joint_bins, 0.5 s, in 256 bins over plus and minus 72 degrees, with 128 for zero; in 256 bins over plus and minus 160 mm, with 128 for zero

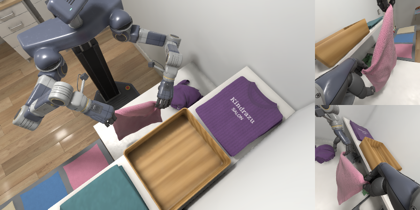R joints 39 103 -49 85 92 -90 12, 511 -109 483, 7 5 -100, 76 64 9, 0, tips 15 39 124, 22 50 126, 3 48 126, -12 47 122, -28 49 109. L joints 47 76 -54 91 89 -81 2, 523 139 343, -6 -28 -96, -76 64 -14, 47, tips 15 -17 125, 21 -80 126, 4 -78 125, -13 -78 122, -28 -79 109. Torso joints 571. Base. Camera 848 -98 1286, -30 22 -93, 59 81 0

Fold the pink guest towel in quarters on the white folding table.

128 128 128 128 128 128 128 0 128 128 128 128 128 128 128 128 128 128 128 128 128 128 128 139 120 132 127 140 120 140 116 128 128 128 127 130 127 129 129 128 128 128 128 128 128 128 128 128 128 128
